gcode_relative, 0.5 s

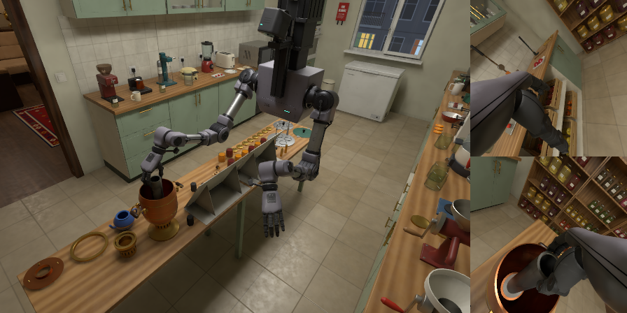R 694 -263 340, 0 0 -100, 100 10 0, 49, tips 13 13 124, 23 77 125, 5 77 125, -11 40 61, -27 38 56. L 540 286 319, 4 25 -97, -83 -53 -17, 96, tips 15 12 123, 26 -105 124, 5 -106 125, -16 -106 122, -40 -102 103. Base. Camera 1188 607 1117, -65 -52 -55, -64 77 4

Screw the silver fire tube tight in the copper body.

T1 G91 G1 X-0.9 Y-1.2 Z-0.9 A-0.1 B0.0 C-50.7 S34.0
T1 M100 (middle) 0.0 0.1 -1.0
T1 M100 (ring) -0.1 1.3 -4.3
T1 M100 (little) -0.1 1.0 -3.4
